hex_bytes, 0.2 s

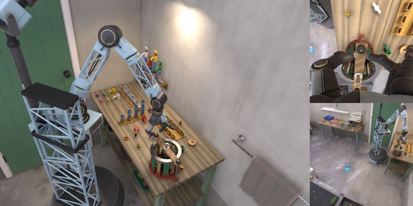R 64 1077 1109, 0 100 0, 83 0 56, 38, tips 0 -32 158, 30 123 158, 0 30 160, -30 121 160. Base. Camera 1291, 3 59 80, 100 -5 0

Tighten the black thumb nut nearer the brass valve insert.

6717F5721800800800C17800800800800800800800800800800803800800800800
